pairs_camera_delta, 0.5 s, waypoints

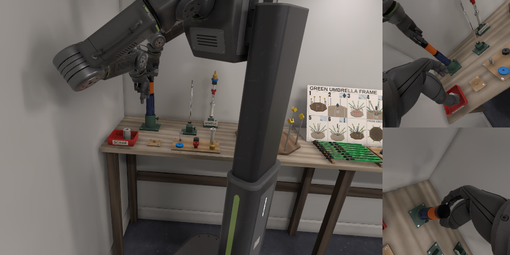R -203 -243 1256, 1 98 19, -34 -18 92, 26, tips 6 19 104, 21 58 105, 6 58 105, -8 34 52, -17 33 47. L -197 -121 1057, -6 92 39, -5 39 -92, 60, tips 13 -3 104, 20 -75 105, 6 -75 105, -9 -33 56, -18 -33 50. Base. Camera 545, 6 -92 -39

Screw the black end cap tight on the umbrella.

R: position x=+0 y=+0 z=+0 rotation rx=-0.3 ry=+11.2 rz=+4.7 grip=-16 thumb thumb_x=+14 thumb_y=+18 thumb_z=-4 index index_x=-3 index_y=-9 index_z=-2 middle middle_x=-1 middle_y=-7 middle_z=-2 ring ring_x=+0 ring_y=+0 ring_z=-3 little little_x=+0 little_y=+0 little_z=-3 | L: position x=+0 y=+0 z=+0 grip=+1 thumb thumb_x=+0 thumb_y=+0 thumb_z=+0 index index_x=+0 index_y=+0 index_z=+0 middle middle_x=+0 middle_y=+0 middle_z=+0 ring ring_x=+0 ring_y=+0 ring_z=+0 little little_x=+0 little_y=+0 little_z=+0 | base forward=+0 left=+0 turn_left=+0.0
